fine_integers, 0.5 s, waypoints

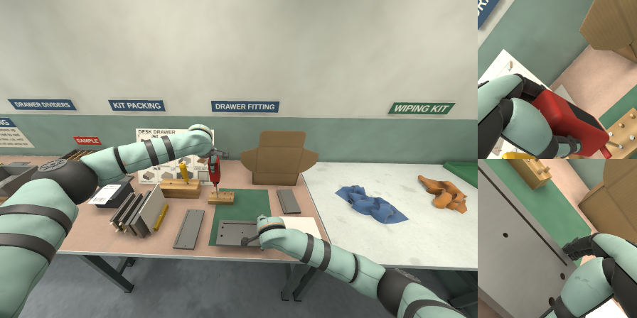R 457 -69 37, 0 -2 -100, 100 1 0, 81, tips 13 -17 101, 18 92 102, 4 91 105. L 627 121 224, -1 0 -100, -100 0 1, 35, tips 12 -15 105, 17 -62 105, 3 -63 105. Base. Camera 126 3 631, 81 3 -59, 3 -100 0
45692,-6947,3676,22052,22225,-223,8060,1252,-1656,10051,1779,9217,10210,366,9133,10539,62696,12097,22410,22170,-22111,-104,3522,1240,-1482,10462,1658,-6239,10533,323,-6288,10487,0,0,0

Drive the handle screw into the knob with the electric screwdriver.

45662,-6904,3688,22047,22223,-236,8060,1198,44,10451,1719,7672,10611,412,7730,10671,62705,12033,21843,22167,-22110,-97,2038,1790,-5922,8355,1705,-2951,9229,435,-4713,9977,-69,-28,5
